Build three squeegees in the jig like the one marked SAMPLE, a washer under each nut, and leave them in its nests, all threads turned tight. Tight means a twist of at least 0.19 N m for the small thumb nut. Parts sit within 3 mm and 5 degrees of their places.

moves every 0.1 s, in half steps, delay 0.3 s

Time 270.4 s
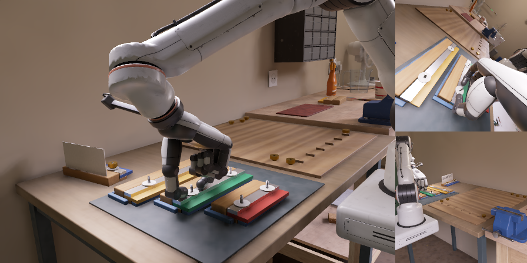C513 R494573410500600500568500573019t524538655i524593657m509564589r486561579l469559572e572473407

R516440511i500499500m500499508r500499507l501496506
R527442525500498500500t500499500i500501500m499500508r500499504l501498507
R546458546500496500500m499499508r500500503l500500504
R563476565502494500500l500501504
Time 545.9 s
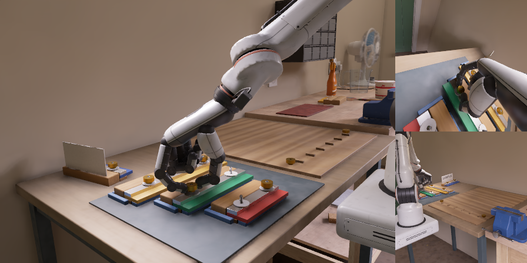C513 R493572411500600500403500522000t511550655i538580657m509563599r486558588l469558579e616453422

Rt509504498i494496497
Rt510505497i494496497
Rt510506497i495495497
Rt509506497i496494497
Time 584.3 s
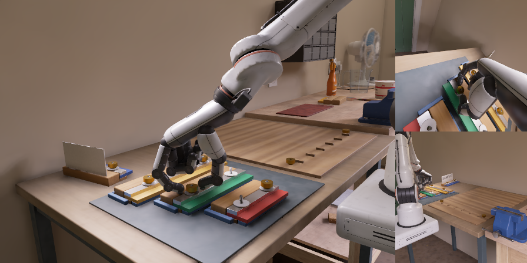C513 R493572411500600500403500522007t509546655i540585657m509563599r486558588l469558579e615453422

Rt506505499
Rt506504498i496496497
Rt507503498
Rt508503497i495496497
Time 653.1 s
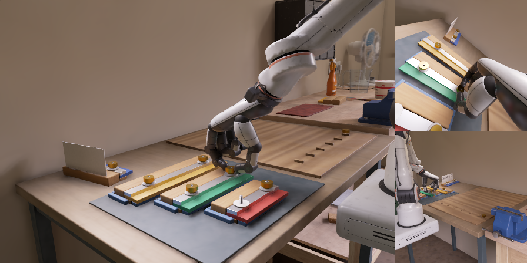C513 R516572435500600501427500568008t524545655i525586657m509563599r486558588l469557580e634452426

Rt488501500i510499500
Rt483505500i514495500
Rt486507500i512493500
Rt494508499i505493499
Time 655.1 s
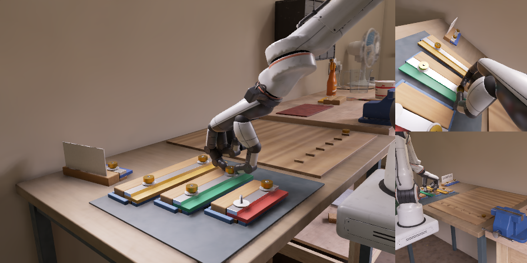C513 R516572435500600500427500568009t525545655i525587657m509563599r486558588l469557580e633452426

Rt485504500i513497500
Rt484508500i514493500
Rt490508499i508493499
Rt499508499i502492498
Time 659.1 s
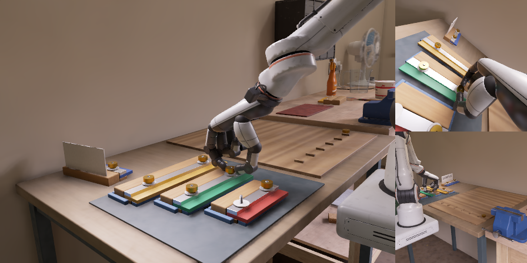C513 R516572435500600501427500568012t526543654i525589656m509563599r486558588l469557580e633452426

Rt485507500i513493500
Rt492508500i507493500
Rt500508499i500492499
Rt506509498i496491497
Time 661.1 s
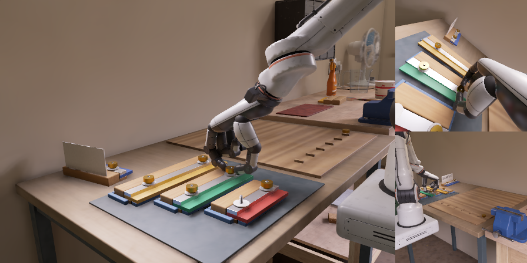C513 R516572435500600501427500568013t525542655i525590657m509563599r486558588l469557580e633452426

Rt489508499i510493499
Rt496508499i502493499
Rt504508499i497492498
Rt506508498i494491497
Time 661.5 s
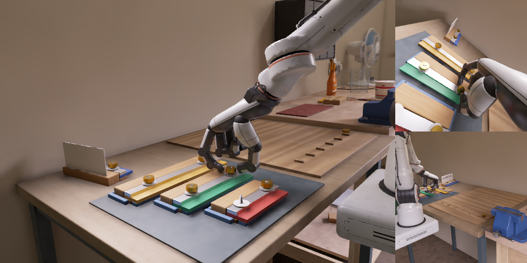C513 R516572435500600501427500568005t509548654i541584657m509563599r486558588l469557580e633452426

Rt507505499i496494498
Rt507504499i496495498
Rt508503498i495496497
Rt509503498i494497497
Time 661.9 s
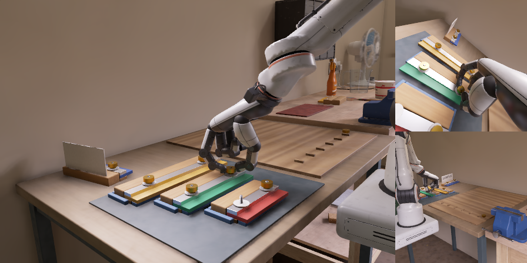C513 R516572435500600501427500568000t510553654i539579656m509563599r486558588l469557580e633452426

Rt510503498i493497497
Rt511504498i493496497
Rt510505497i493495497
Rt510506497
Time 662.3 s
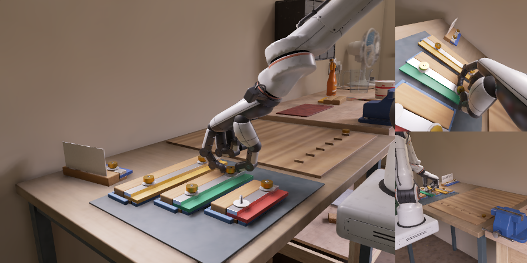C513 R516572435500600501427500568003t515549655i534583657m509563599r486558588l469557580e633452426

Rt508507497
Rt504499500i498501500
Rt503496500i499504500
Rt502496499i499505499
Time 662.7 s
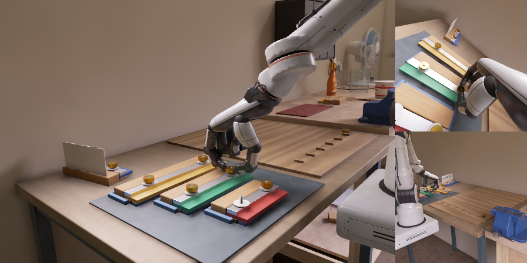C513 R516572435500600501427500568007t523546655i526585657m509563599r486558588l469557580e633452426

Rt496497499i504503499
Rt488501500i510499500
Rt484505500i515495500
Rt486507500i512493500
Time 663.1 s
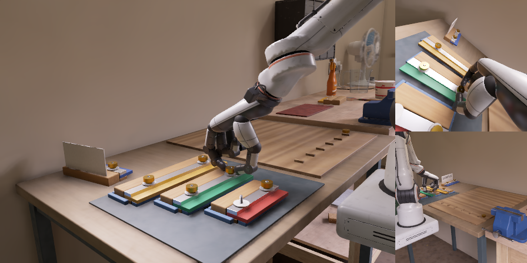C513 R516572435500600501427500568014t525542654i526590656m509563599r486558588l469557580e633452426

Rt494508499i505493499
Rt501508499i498492498
Rt506509499i495491498
Rt507506499i495493498
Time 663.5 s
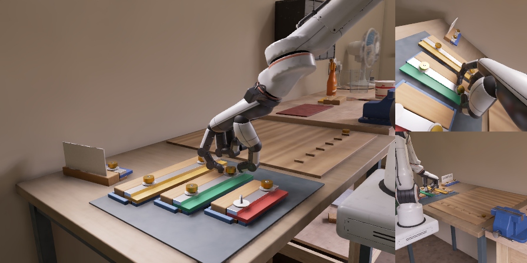C513 R516572435500600501427500568003t508548654i541583656m509563599r486558588l469557580e633452426

Ri496495498
Rt507504498i495496497
Rt508503498i494496497
Rt510503498i494497497
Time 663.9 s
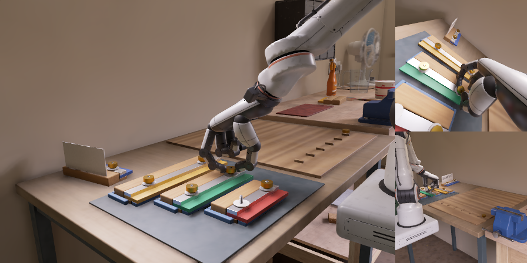C513 R516572435500600501427500568000t510552654i538580656m509563599r486558588l469557580e633452426

Rt511503498i493496497
Rt511504497i493496496
Rt511506497i494495497
Rt509507497
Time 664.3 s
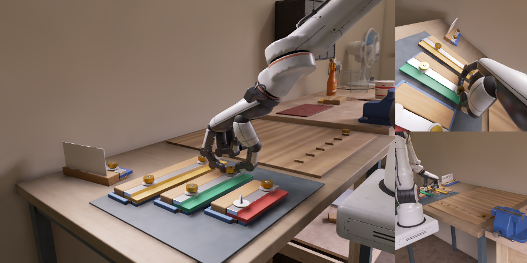C513 R516572435500600501427500568004t515548655i532584657m509563599r486558588l469557580e633452426

Rt505500500i498500500
Rt503497500i499503500
Rt503496500i500504500
Rt499497499i501503499
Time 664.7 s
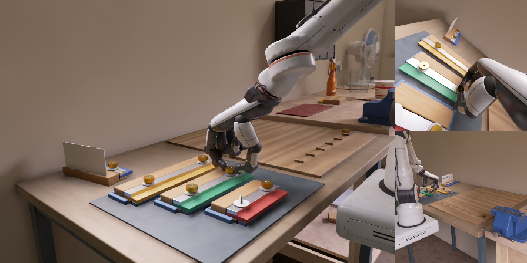C513 R516572435500600501427500568008t524545655i525586657m509563599r486558588l469557580e634452426

Rt492499500i508500500
Rt485503500i513496500
Rt484507500i514493500
Rt490508500i508493500
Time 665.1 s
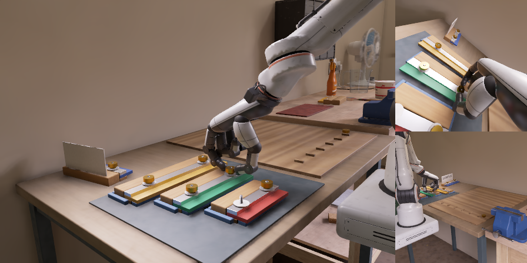C513 R516572435500600501427500568013t522542654i527590656m509563599r486558588l469557580e633452426

Rt498508499i501493499
Rt505509499i496492498
Rt507508498i495492497
Rt507505499i495494497
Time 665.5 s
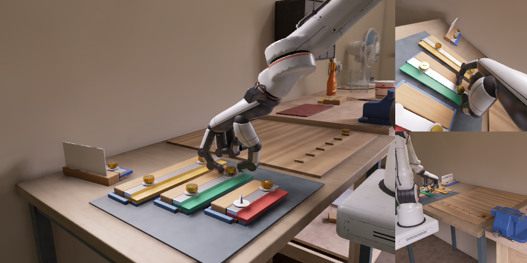C513 R516572435500600501427500568001t508550654i541582656m509563599r486558588l469557580e633452426

Rt507504498i495495497
Rt508503498i494495497
Rt510503497i494496496
Rt511504497i493496496
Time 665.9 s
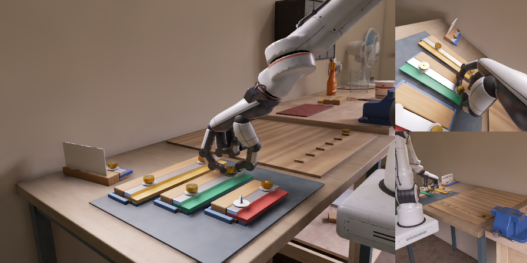C513 R516572435500600501427500568000t510551655i538581657m509563599r486558588l469557580e633452426

Rt511505497i493495496
Rt510506497i494494496
Rt509506497i496493497
Ri498493497
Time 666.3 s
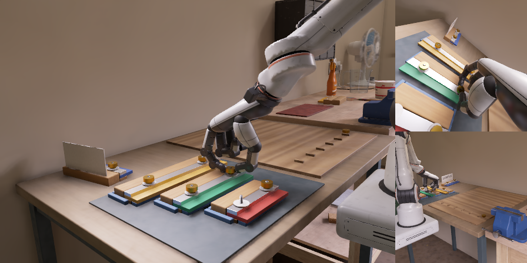C513 R516572435501600501427500568005t519547655i530585657m509563599r486558588l469557580e633452426

Rt503498500i499502500
Rt501495500i499505500
Rt500495500
Rt494497500i505502500
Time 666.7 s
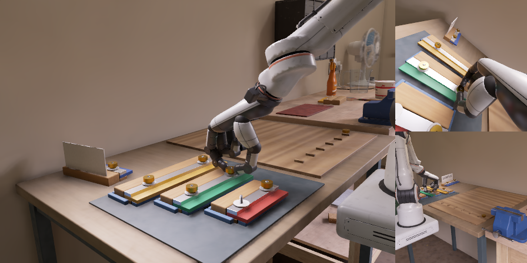C513 R516572435500600501427500568008t525546655i525586657m509563599r486558588l469557580e633452426

Rt487502500i511498500
Rt484506500i515494500
Rt488508499i511493499
Rt495508500i504493499
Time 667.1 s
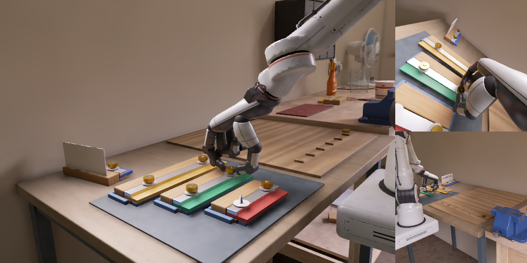C513 R516572435500600501427500568013t519542655i531590657m509563599r486558588l469557580e633452426

Rt503508499i498492498
Rt507509498i495491497
Rt507505499
Rt506504499i495495498
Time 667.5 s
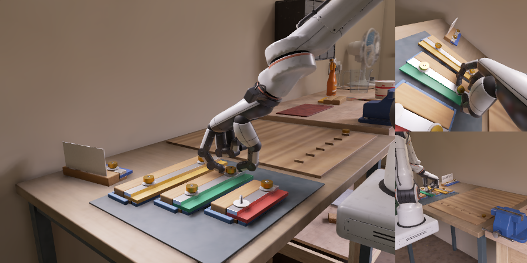C513 R516572435500600501427500568000t509552654i540581656m509563599r486558588l469557580e633452426

Rt507503498i495496497
Rt508503498i494497497
Rt510503498i494497497
Rt511503497i493496497
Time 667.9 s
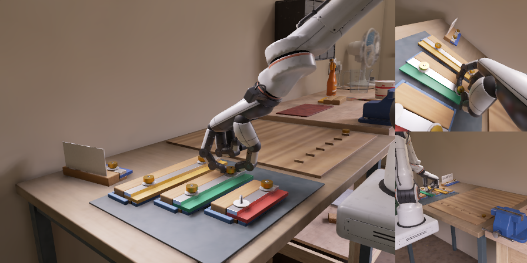C513 R516572435500600501427500568000t511552655i537580657m509563599r486558588l469557580e633452426

Rt511504497i493495497
Rt510506497i494494497
Rt508507497i497494497
Rt504500500i498501500
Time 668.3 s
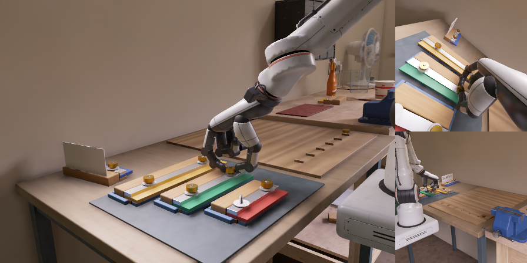C513 R516572435500600501427500568006t519547655i529585657m509563599r486558588l469557580e633452426

Rt503497500i499504500
Rt502496500i499505500
Rt497497499i502503499
Rt490500500i509500500
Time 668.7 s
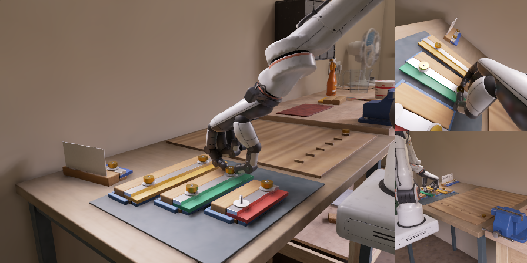C513 R516572435500600501427500568009t524545655i525586657m509563599r486558588l469557580e633452426

Rt484504500i514495500
Rt485507500i513493500
Rt492507499i507493499
Rt500508499i500493498
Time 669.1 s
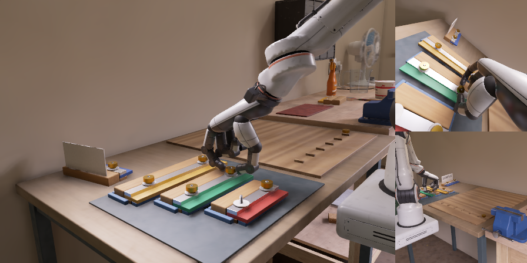C513 R516572435500600501427500568011t516543655i534589657m509563599r486558588l469557580e633452426

Rt506509499i496492498
Rt507508499i495492498
Rt507504499i496494498
Ri495495497
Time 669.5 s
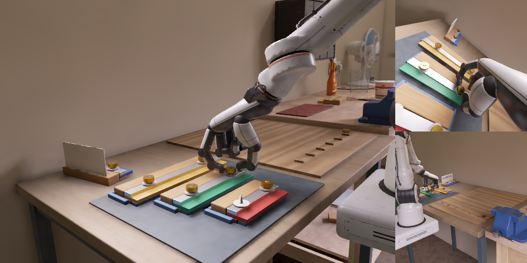C513 R516572435500600501427500568000t509552654i540580656m509563599r486558588l469557580e633452426

Rt508503498i494496497
Rt509503498i493497497
Rt511503498i493497497
Rt512504497i494496496
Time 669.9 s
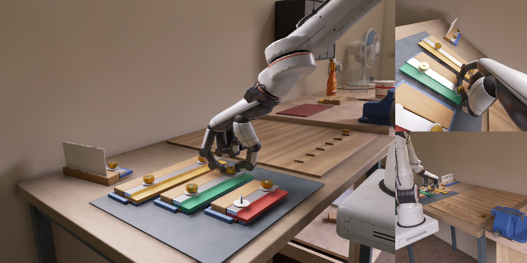C513 R516572435500600501427500568000t511551654i537581657m509563599r486558588l469557580e633452426

Rt511505497i494495497
Rt510506497
Rt508507497
Rt504497500i499502500
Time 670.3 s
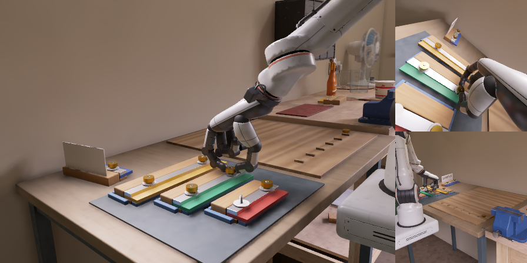C513 R516572435500600501427500568006t520547654i528585657m509563599r486558588l469557580e633452426

Rt503495500i499505500
Rt500495500i500505499
Rt493498500i506502499
Rt486503500i512497500
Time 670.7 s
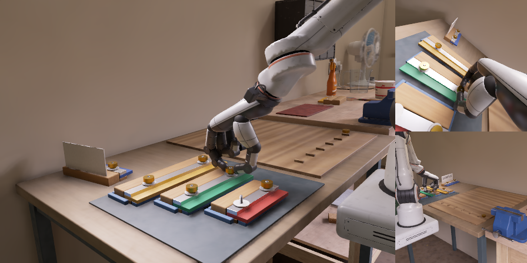C513 R516572435500600501427500568010t525544654i525587657m509563599r486558588l469557580e633452426

Rt484507500i515493500
Rt489508500i510493500
Rt497507499i503493499
Rt504508499i497492498
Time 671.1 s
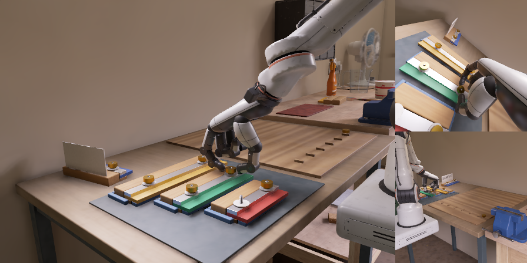C513 R516572435500600501427500568009t512545654i537587656m509563599r486558588l469557580e633452426

Rt506509498i494492497
Rt506505499i495494498
R504502498t506504499i495496498
Rt507503499
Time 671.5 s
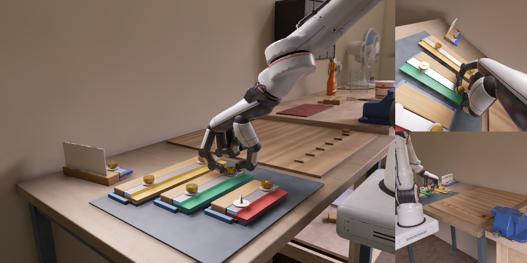C513 R516572435500600501427500568000t510553654i539579656m509563599r486558588l469557580e633452426

Rt509502498i495496497
Rt511502498i494497497
Rt512502498i493497497
Rt512504498i493496497
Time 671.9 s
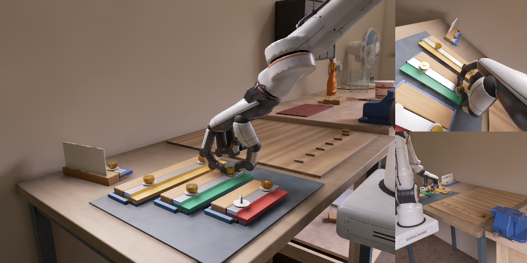C513 R516572435500600501426500568000t512551654i536581657m509563599r486558588l469557580e633452426

Rt512505498i495495497
Ri497494497
Rt507505498i499494497
Rt505500499i499499499
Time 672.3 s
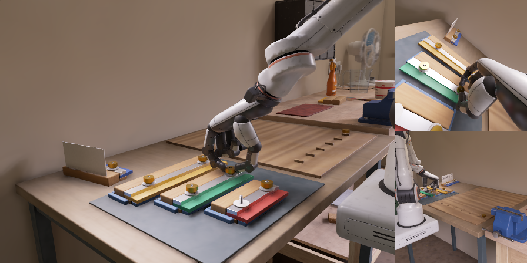C513 R516572435501600501426500568006t519547654i527585657m509563599r486558588l469557580e633452426

Rt504495500i499504500
Ri499505500
hold
Ri500501500
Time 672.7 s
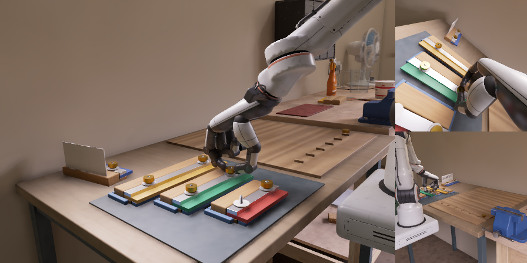C513 R516572435501600501426500568010t524544654i525587656m509563599r486558588l469557580e633452426

Rt499499500i501500500
Rt499500500i500499500
Ri499500500m500500502r500500501l500500501
Ri499501500m500499506r500499504l500500502
Rm500498506r500498504l500500502
Rm500499504r499500503l500500502
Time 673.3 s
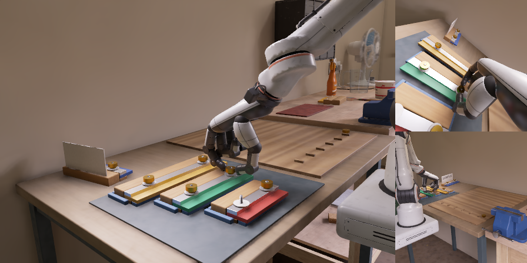C513 R516572435500600501427500568014t525541654i525590657m509563599r486558588l469557580e633452426

R500500496r500500502l501500502
hold
Rr500500501l501499501
R502502498l500499501
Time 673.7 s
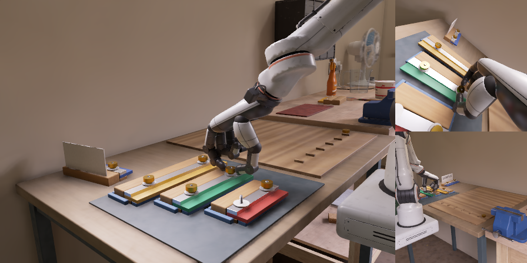C513 R516572435500600501427500568014t525541654i524592657m509561605r486557593l469557583e633452425

Rl500499501
hold
hold
R504502498
Rt500503501i501496500
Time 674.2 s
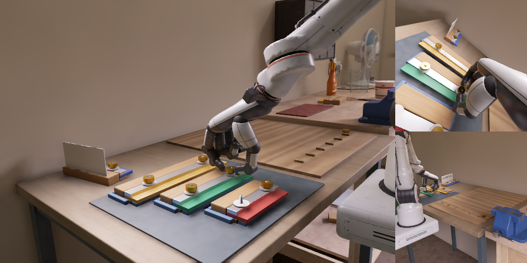C513 R515572434500600501427500568014t525541654i524592657m509561605r486557594l469556584e633452425

Rt500505501i501495500
Ri501495500
Rt500498500i500495500
Rt500502498i500496498
Rt501512494i502488493m500500496r500501496l501500497
Rt502521490i504482489m500499495r500500496l501501496
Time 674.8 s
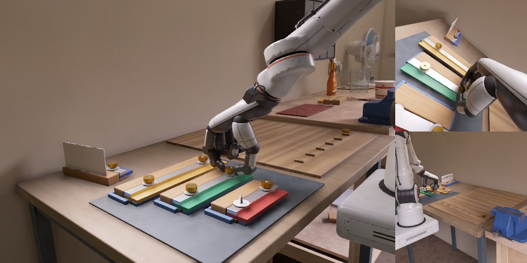C513 R515572434500600501427500568010t525543655i525587657m509561605r486557594l469556584e633452425

Rt502522490i504481489r500500496
Rt502522491i503480490m500500495r500500496l501501496
Rt502518492i503482491m500500495r500500496
Rt502515494i503485493r500501496l501501497
Rt502514494i503486493m500500496r500501496l500501497
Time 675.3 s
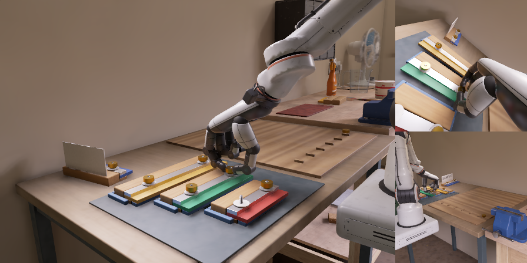C513 R515573435500600501427500568005t525547653i526585655m509561600r486557589l470557580e632452425

Rt501509497i501490496m500500496r500501496l500501497
Rt501508497i501491496m500500496r499501496l500501497
Rm500501497r499501496l500501497
Rr499501497
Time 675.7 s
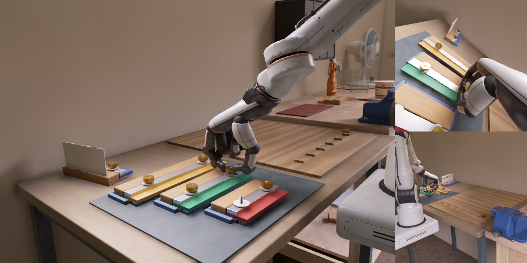C513 R515573434500600501427500568005t525547654i526585656m509561594r486558584l470558576e632452425

Rm500502498r500502498
hold
R504502498500502500500
R504502498500510500500
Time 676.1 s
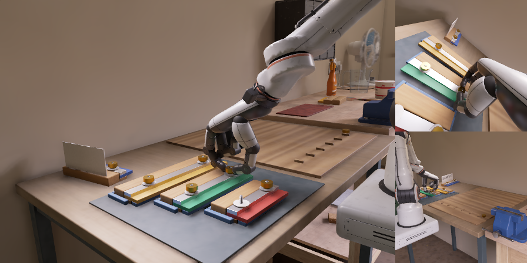C513 R515572434500600501427500568006t525546654i525585656m509562590r486559580l469559572e632452425

R504502496500518500500
R506502496500522500500
R506500498500524500500t502511496i502489495m500501500
R506502498500524500500m500501499r499501499
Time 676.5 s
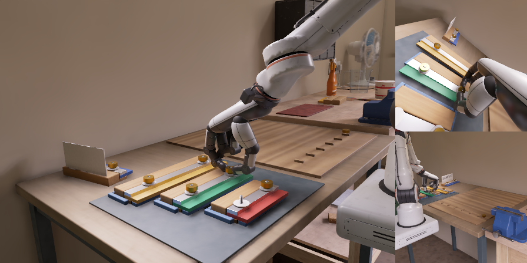C513 R515573434501600500432500573007t524546654i525585656m509563589r486560579l469559572e631452425

R506502498500522500500
R506502498500522500500t502513495i502487494
R506502498500524500500t503515493i503485492r500501500
R508502498500524500500t504517492i503483491
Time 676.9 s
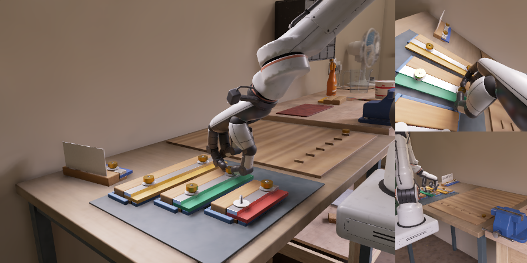C513 R515572434500600500445500583006t524547654i526585656m509564589r485561579l469559572e626452424

R508502500500524498500t504519491i503481489
R508502500500524498500t504519491i502480489
R508502500500524500500
R510502500500520500500
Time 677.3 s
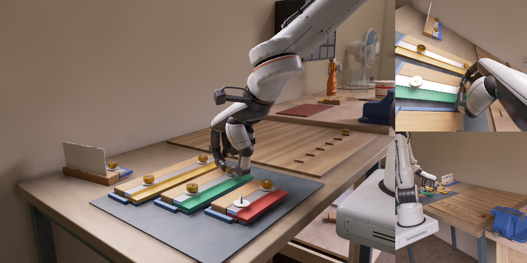C513 R515572434500600500460500592005t523548653i527584656m509564588r486561579l469559572e621452423

R510502498500512500500
R510502498500510500500
R510502500500510500500
R510502500500510500500
